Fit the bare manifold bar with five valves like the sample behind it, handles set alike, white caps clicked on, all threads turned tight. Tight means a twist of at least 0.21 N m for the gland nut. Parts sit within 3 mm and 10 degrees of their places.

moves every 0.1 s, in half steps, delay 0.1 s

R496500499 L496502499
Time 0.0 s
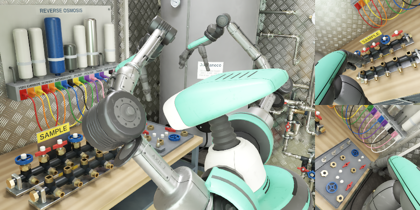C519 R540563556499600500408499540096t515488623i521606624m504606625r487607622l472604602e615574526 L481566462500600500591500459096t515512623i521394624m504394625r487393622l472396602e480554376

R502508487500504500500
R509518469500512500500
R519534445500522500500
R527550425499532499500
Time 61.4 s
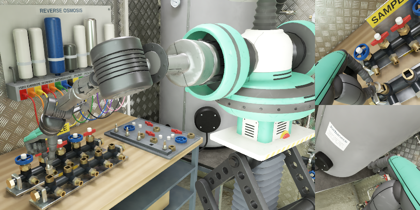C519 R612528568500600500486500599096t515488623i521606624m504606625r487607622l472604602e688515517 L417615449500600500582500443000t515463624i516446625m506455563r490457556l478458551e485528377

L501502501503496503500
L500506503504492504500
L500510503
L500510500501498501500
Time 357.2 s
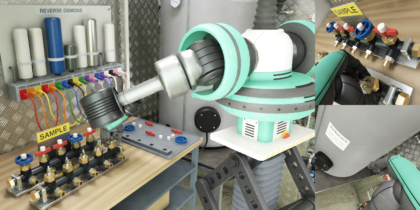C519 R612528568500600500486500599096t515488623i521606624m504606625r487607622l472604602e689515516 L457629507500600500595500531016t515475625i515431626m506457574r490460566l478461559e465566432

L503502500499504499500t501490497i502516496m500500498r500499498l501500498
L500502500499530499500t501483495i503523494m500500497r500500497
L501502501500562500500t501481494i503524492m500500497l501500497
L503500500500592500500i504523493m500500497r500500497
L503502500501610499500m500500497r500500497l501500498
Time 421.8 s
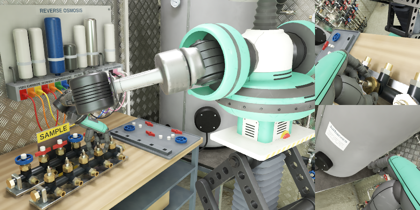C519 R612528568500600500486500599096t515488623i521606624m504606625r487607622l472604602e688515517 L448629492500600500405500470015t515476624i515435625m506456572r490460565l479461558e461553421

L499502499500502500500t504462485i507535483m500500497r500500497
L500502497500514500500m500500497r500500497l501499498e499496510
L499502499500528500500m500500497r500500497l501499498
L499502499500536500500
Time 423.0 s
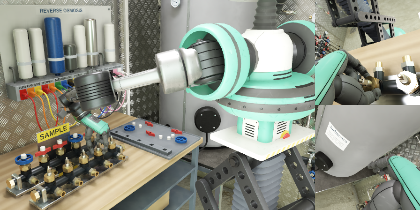C519 R612528568500600500486500599096t515488623i521606624m504606625r487607622l472604602e688515517 L447629492500600500402500519013t522473624i515435625m507455562r490459556l478458551e460555432

hold
Lt495474491i505529488
Lt497491498i501511497
Lt500501500i499500500
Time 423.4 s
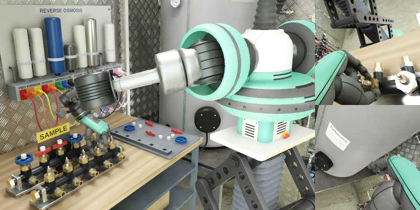C519 R612528568500600500486500599096t515488623i521606624m504606625r487607622l472604602e688515517 L447629492500600499402500520014t522473624i516434625m507455562r490457556l478458551e460555433

Lt500501500i499499500
Lt499501500i500498500
Lt499502500i500498500
Lt498505500i500495500m500500502r500501501l500501501
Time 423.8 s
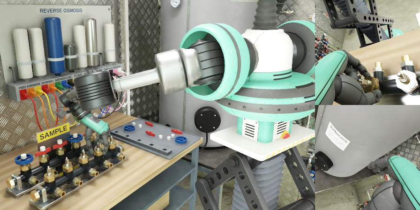C519 R612528568500600500486500599096t515488623i521606624m504606625r487607622l472604602e689515517 L447629492500600500402500521018t522476624i515431626m507455562r490457556l478458551e460555433

Lt495510500i500490500m500501506r500501502
Lt494507500i500493500r500502506l500502505
Lm500500506r500501504l500501504
Lm500500506l501502504
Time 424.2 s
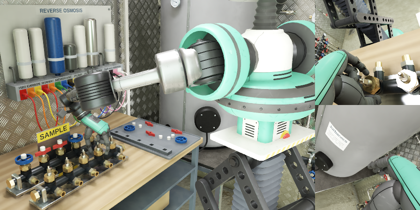C519 R612528568500600500486500599096t515488623i521606624m504606625r487607622l472604602e688515517 L447629493500600500402500521030t517484624i515423626m507456568r491459560l478460554e460555433

Lt499500500r500500502l501501503
Lm500501503
Lr500500502l500500502
L501496499r500500502
L501478499l500500501
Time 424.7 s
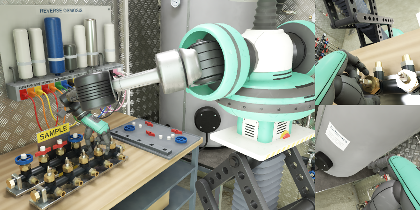C519 R612528568500600500486500599096t515488623i521606624m504606625r487607622l472604602e688515517 L447629493500600500402500521030t516484624i515423626m507456574r491459563l479461558e460555433

L497458497r499500502
L489450486500490500500
L478456466500478500500
L462470445500462500500r500500501e500470438
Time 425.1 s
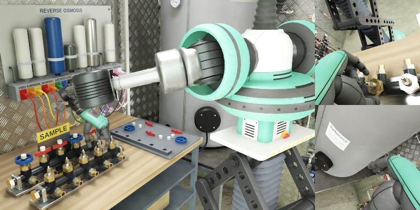C519 R612528568500600500486500599096t515488623i521606624m504606625r487607622l472604602e689515517 L447623491500600500402500519030t515484624i515423626m507457574r490460565l479461559e460552430

L452490432500452500500
L459514445501460499500
L475534466501476499500
L489544486500490500500
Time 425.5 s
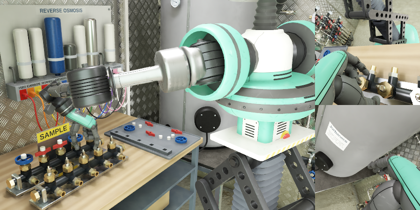C519 R612528568500600500486500599096t515488623i521606624m504606625r487607622l472604602e688515517 L439620480500600500400500491030t515484624i515423626m507457574r490460566l479461559e460548419

L497542497
L501526501
L501510499
hold
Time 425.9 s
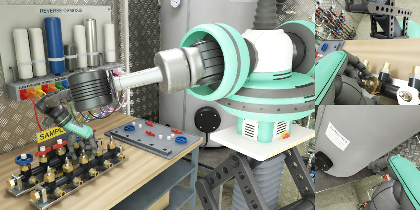C519 R612528568500600500486500599096t515488623i521606624m504606625r487607622l472604602e688515517 L437628478500600500401500487030t515484624i515423626m507457574r490460566l479461559e461551419

hold
L500500500500498500500t499497500i500503500
L500502497t499495500i500506500
L500504497t500495500i500506500
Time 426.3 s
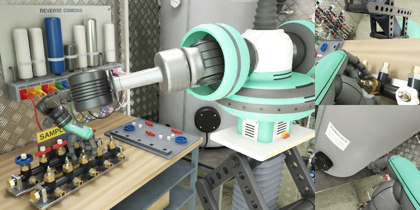C519 R612528568500600500486500599096t515488623i521606624m504606625r487607622l472604602e688515517 L437628478500600500401500486029t515484624i515424626m507457574r490460566l479461559e461551419

Lt500496500i500506500
L500504500t500496500i500506500
L499506499i500506500
Lt500496500i500506500
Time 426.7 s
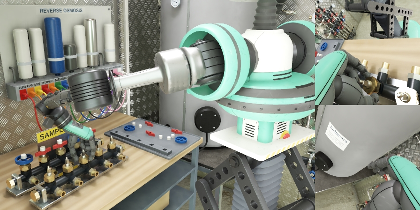C519 R612528568500600500486500599096t515488623i521606624m504606625r487607622l472604602e688515517 L437629478500600500401500486019t515478624i515431626m507457574r490460566l479461559e461551419

Lt500496500i500501499
Lt500493499i501510498
Lt502479494i504524492m500500498r500500497l500499498
Lt504466487i507536484m500500497l501500497
Lt504463485i508538481m500500497r500500497l501499497
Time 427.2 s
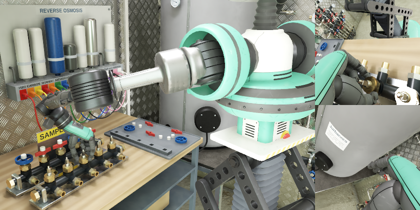C519 R612528568500600500486500599096t515488623i521606624m504606625r487607622l472604602e688515517 L437629478500600500401500486015t515475624i515435626m507456572r490460564l478461558e461551419

Lt504462484i508539480m500500497r500500497l501499498
Lm500500497l501499498
Lm500500497r500500497l500500498
L500502497500502500500m500500497l500500498
L500502497500514500500m500500497r500499497l500500498
L499502499500526500500
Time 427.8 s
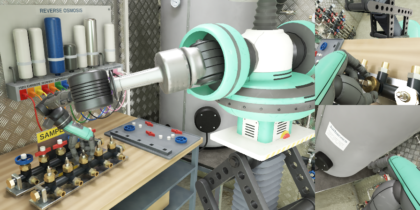C519 R612528568500600500486500599096t515488623i521606624m504606625r487607622l472604602e688515517 L437629478500600500401500486014t515474624i515435626m507456568r490460560l479460554e461551419

L499502499500534500500t503463484m500500497r500499498l500499498
L499502499500538500500
L500502497499538501500
L500502497499538501500t500464484m500499498r500499499l500499499
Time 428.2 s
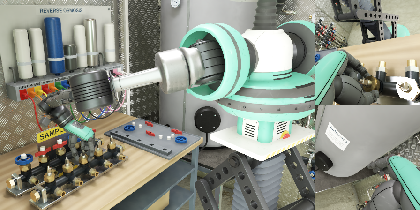C519 R612528568500600500486500599096t515488623i521606624m504606625r487607622l472604602e688515517 L437629478500600501400500507014t518474624i515434626m507456564r490459557l478459551e460552423

L499502499500538500500
L499502499499538499500
L500502497499538501500
L500502497499538501500t496464485r499499499
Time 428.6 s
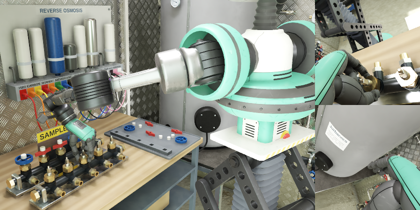C519 R612528568500600500486500599096t515488623i521606624m504606625r487607622l472604602e688515517 L437629478500600500405500531014t520473624i515434626m507455562r490458556l478458551e460553428

L500502497500538500500e497496517
L499502499499536499500
L499502499500524500500t493464485
hold
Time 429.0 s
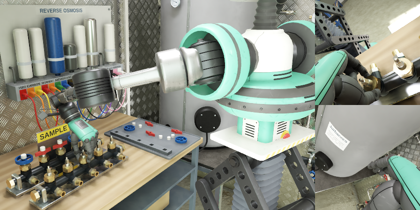C519 R612528568500600500486500599096t515488623i521606624m504606625r487607622l472604602e688515517 L438629479501600500416500554014t523473624i515434626m507455562r489457556l478458551e460552431

hold
Lt496473491i506532487
Lt497490498i502511497
L497502497t500501500i500499500
Lt499501500i500499500
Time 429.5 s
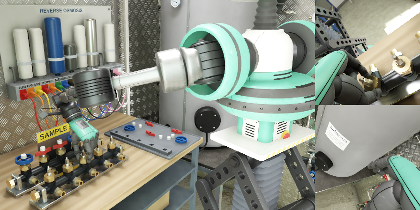C519 R612528568500600500486500599096t515488623i521606624m504606625r487607622l472604602e689515517 L438629479500600501418500557015t524474624i515434626m507455562r489457556l478458550e460552431

Lt499502500i500499500
Lt499502500i500499500
Lt498505500i500496500m500501502r500501501l500501501
Lt496509500i501490499r500501502l501503503
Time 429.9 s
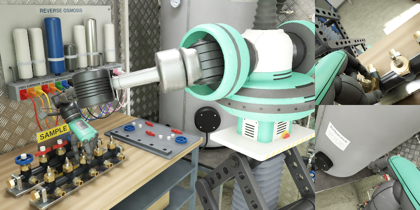C519 R612528568500600500486500599096t515488623i521606624m504606625r487607622l472604602e688515517 L437630478500600500418500557019t523477624i514431626m507455562r489457556l478458551e460552431

Lt494507500i500492499m500501508r500502506l500501504
Lt495504500r500501504l501501503
Lt496501500m499500506r501503504l501501505
Li501501500m499499505r501502503l501501504
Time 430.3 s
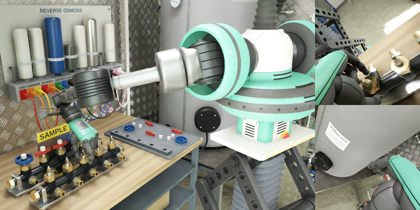C519 R612528568500600500486500599096t515488623i521606624m504606625r487607622l472604602e688515517 L437630478500600500418500557030t517484624i515422625m507456570r490459561l478460555e460552431

Lm500500504r500501503l500500504
L500498500i500501500l500500502
L500494500r500499501
L501478499r500499501
